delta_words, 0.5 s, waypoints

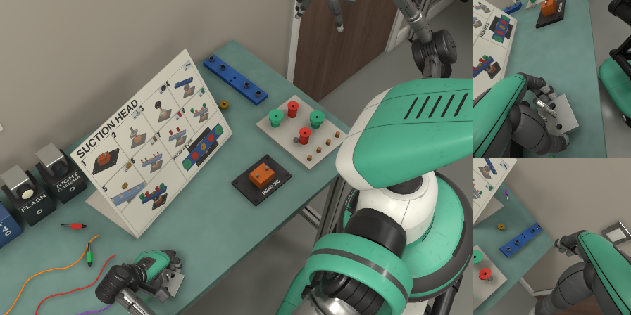R 211 930 1056, 0 100 0, -88 0 48, 96, tips 15 -12 123, 21 106 124, 4 106 125, -13 107 122, -28 104 102. L -174 1233 465, 18 98 -7, -36 0 -93, 58, tips 15 -10 124, 24 -81 125, 7 -85 125, -10 -40 66, -21 -39 59. Base. Camera 2099, 0 83 56, 100 1 0

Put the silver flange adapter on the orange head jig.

R left 1 tipaway 0 L down 2 near 1 tipaway 0 close 19t501483498i499508499m499512499r500500497l500500498 B500500500
